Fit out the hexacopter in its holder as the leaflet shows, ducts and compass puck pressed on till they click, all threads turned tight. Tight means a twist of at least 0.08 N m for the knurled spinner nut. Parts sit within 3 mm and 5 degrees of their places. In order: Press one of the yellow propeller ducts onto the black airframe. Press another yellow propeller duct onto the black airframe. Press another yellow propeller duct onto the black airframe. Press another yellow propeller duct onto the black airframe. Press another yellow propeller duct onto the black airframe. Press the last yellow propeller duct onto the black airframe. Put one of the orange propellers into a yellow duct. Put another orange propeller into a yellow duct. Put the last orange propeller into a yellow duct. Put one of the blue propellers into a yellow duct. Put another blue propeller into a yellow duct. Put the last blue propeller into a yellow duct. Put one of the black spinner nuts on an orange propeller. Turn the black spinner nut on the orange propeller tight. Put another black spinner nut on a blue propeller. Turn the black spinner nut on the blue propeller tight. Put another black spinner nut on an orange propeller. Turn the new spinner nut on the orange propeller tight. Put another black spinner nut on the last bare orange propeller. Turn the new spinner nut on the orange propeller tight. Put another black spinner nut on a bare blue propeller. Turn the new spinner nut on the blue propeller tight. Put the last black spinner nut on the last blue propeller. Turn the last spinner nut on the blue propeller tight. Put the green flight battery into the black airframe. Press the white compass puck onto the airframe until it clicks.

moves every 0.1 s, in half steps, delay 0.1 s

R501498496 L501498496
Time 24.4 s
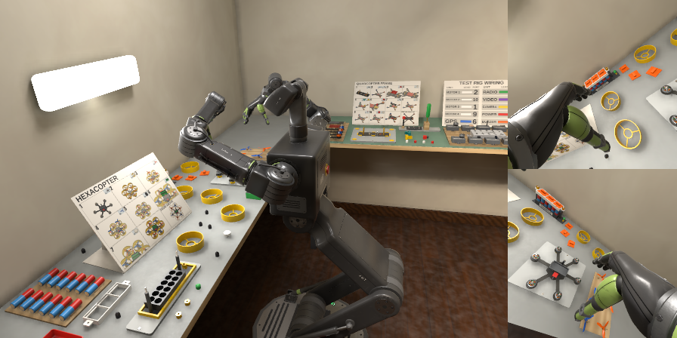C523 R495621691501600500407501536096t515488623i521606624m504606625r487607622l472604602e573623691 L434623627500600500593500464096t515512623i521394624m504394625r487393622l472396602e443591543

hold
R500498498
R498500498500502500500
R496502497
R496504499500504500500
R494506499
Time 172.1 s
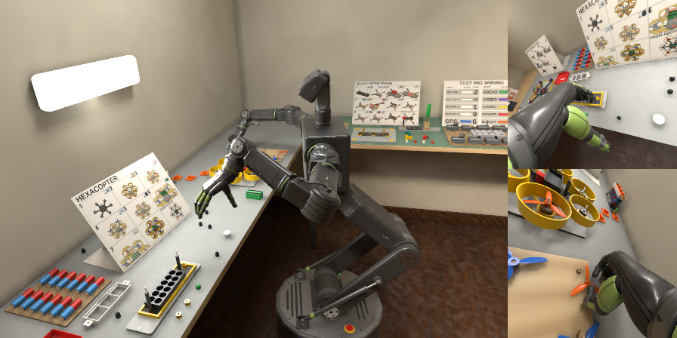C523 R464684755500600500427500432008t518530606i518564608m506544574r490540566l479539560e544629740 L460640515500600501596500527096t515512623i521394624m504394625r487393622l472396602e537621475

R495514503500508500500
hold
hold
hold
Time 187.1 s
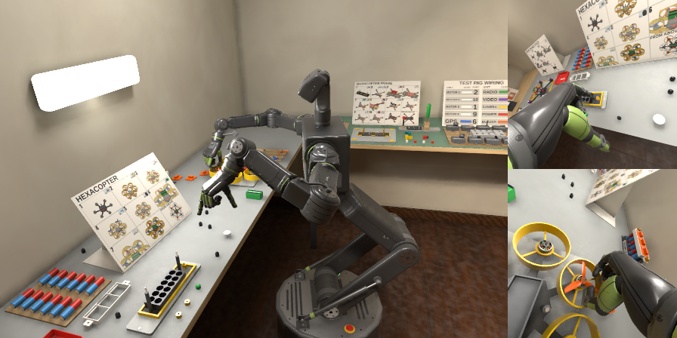C523 R439675681503600504442505419010t518529606i518565608m506543574r490540566l479539559e518629729 L459641515500600501596500527072t515512623i515395624m506456575r490460567l478462562e537621475

R504466503500508500500 L498500534500502500500
R505450505500514502500 L493502558500504500500t500487500i500513499
R507444505500526502500 L489504579500504500500t500490496i500513488
R511444508500534502500e520472514 L489506593500506500500t500488490i500515483
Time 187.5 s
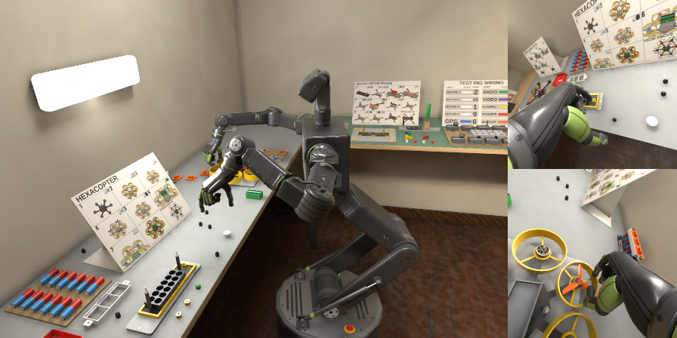C523 R439669682503600503437504422010t518529606i518565608m506543574r490540566l479539559e519627730 L458641522500600501597500526054t515500624i515407625m506456574r490460566l478461560e532621476

R516446513500536502500 L488506597500508500500t501488484i501511486
R521448516498538502500 L488506597500506500500t501490487i502510494
R525452521498538500500 L488506597500506502500t501489492i502510499
R530456526500536500500 L486504599500508502500t500490497i501511500
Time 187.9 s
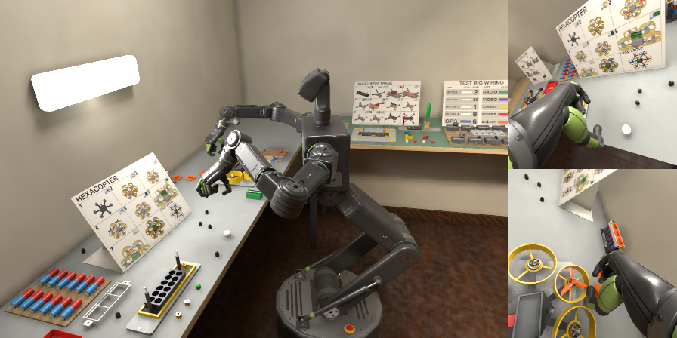C523 R443656685502600502416503445010t518529606i518565608m506543574r490540566l479539559e527621734 L455643545500600501598500521027t516483608i517427608m506456574r490460566l478461560e510619486

R533462529500536502500 L486506599500506500500t501489499i500505500
R535468529500536502500 L488506597500506500500i500504500
R539472532500536500500 L487506599500508500500t501495500e434486571
R540478534500536500500 L486506597500506500500t500499498i502510496m500500499r500500499l501500498
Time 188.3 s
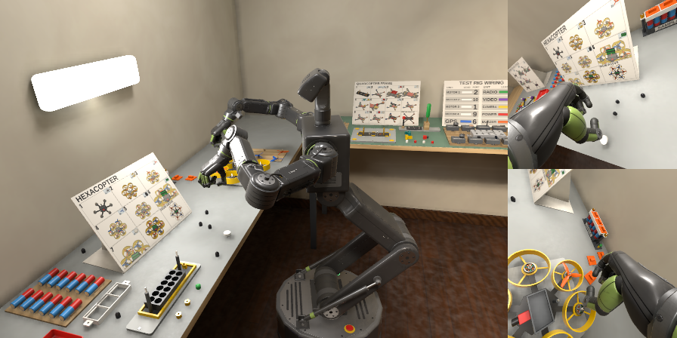C523 R449649690502600501405502467010t518529606i518565608m506543574r490540566l479539559e533619736 L451645565500600500599500517012t517472607i517435608m506456574r490460566l478461560e497618497

R542482536500536500500 L486504597500506500500t500502500i500501500m499500500r500499500l501500499
R542484534500536502500 L486504595502508502500t500495497i501506497m500500499r500500499
R542486534500536502500 L486506595502508502500t500499501i499496502m500500501r500500501
R542486534500536500500 L486506595500506500500
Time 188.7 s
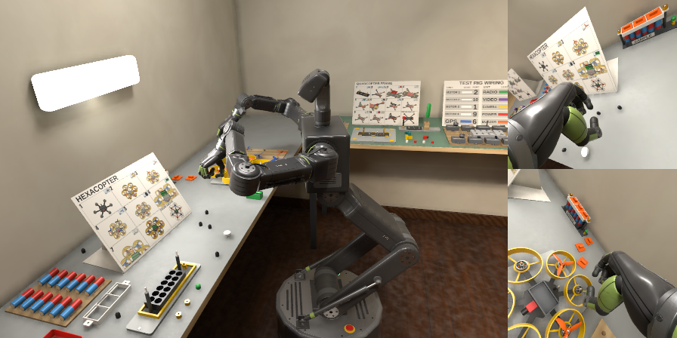C523 R458645698501600500400501495010t518529606i518565608m506543574r490540566l479539559e543620739 L448646587500600500599500511007t517470606i518440607m506456574r490460566l479461559e484615515

R540486534500536500500 L486506595500506500500
R542486534500538500500 L486506597502506502500
R542486534500536500500 L488506595502506502500
R539486532500532500500 L486506595500508500500
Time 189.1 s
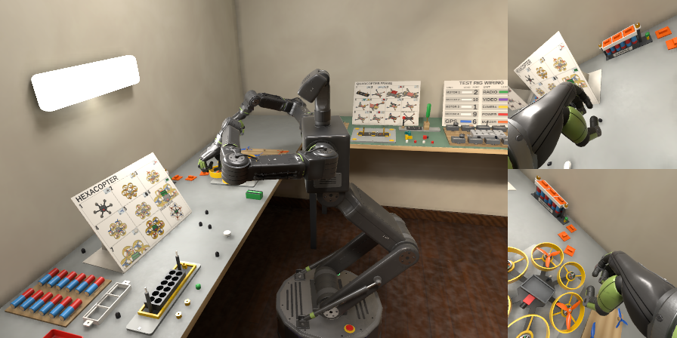C523 R467643707500600500403501523010t518529606i518565608m506543574r490540566l479539559e551620741 L444648609500600500600500507008t517470607i518437608m506456575r490460566l479461559e477614534

R536488527500524500500 L486506595500508500500
R527492519502514500500 L487506593502506502500
R513494508 L488504585502506502500
L491502572
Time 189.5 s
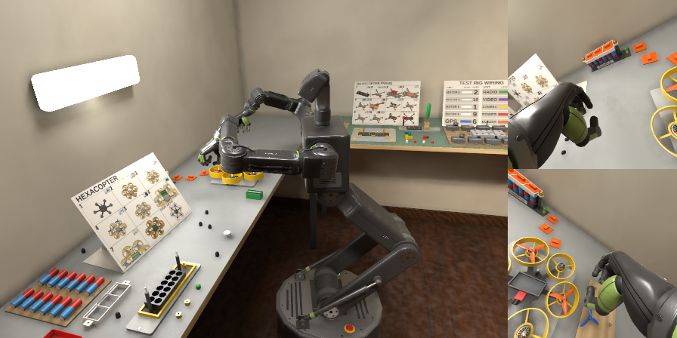C523 R474641713500600500409500541010t518529606i518565608m506543574r490540566l479539559e557621741 L441650630500600499600500501008t517470607i518437608m506456575r490460566l479461559e475613554

L492502553502504500500
L496502532
L500500510
hold
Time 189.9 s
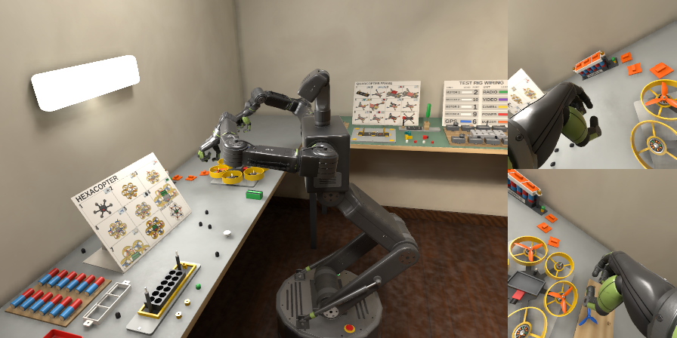C523 R474641714500600500409500541010t518529606i518565608m506543574r490540566l479539559e557621741 L439651643500600500600500498008t517470607i518437608m506456575r490460566l479461559e476613567

hold
hold
hold
R501498496 L501498494
hold
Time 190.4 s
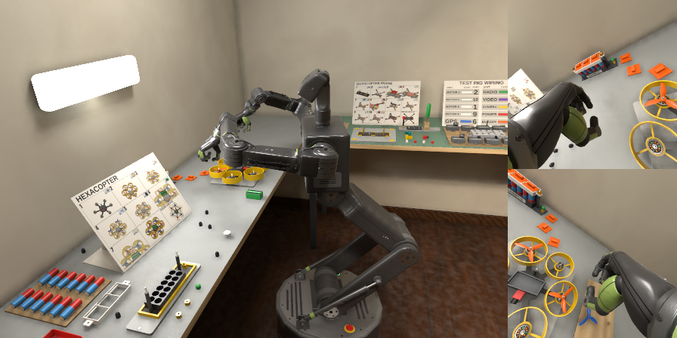C523 R474641714500600500409500541010t518529606i518565608m506543574r490540566l479539559e557621741 L439651643500600500600500498008t517470607i518437608m506456575r490460566l479461559e476613566

hold
hold
hold
B498496495
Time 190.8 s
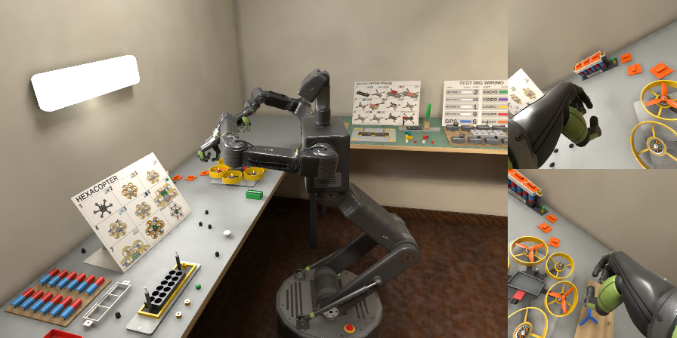C523 R474641713500600500409500541010t518529606i518565608m506543574r490540566l479539559e556621741 L439651643500600500600500498008t517470607i518437608m506456575r490460566l479461559e476613566

B493488485
B486478472
R509498506 B480468461
B475460451
